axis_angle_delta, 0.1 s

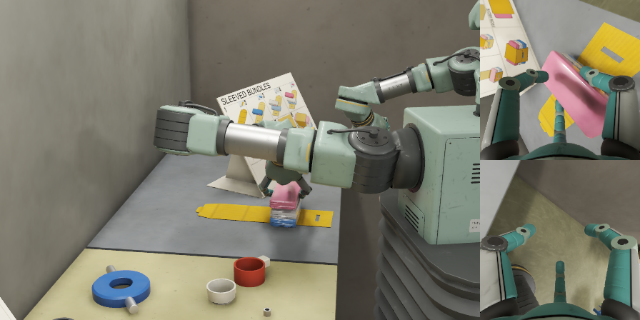R 608 14 127, 51 -48 -72, -34 -88 35, 87, tips 0 -51 147, 44 26 146, -44 26 147. L 489 288 80, 65 -20 -73, -60 -72 -34, 61, tips 0 43 146, 25 -14 144, -37 -22 147. Base. Camera -1050 566 674, 94 -10 -32, -10 -99 -1

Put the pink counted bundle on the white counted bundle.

right position: 0.0 0.0 0.0; gripper: 8.6; thumb: 0.0 0.0 -0.1; index: 0.0 0.0 0.0; middle: 0.0 0.0 0.0
left position: 0.0 0.0 -0.3; rotation: 0.61 0.66 -0.44 0.1; gripper: 4.6; thumb: 0.0 -1.0 -0.2; index: 0.0 0.0 0.0; middle: 1.0 1.3 -0.3
base: 0.0 0.0 0.0
